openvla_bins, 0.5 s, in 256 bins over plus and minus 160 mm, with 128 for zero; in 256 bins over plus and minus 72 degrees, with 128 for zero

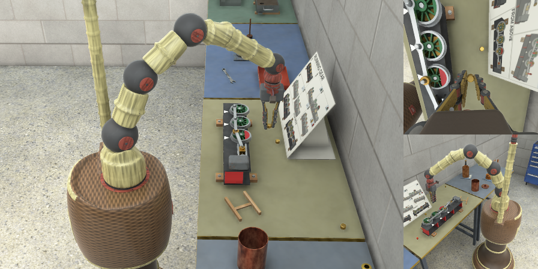R 282 -49 2065, 2 80 59, 100 1 -4, 18. Base. Camera 1345, -1 -81 -59

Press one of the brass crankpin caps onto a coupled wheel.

55 89 162 128 128 128 14 128 128 128
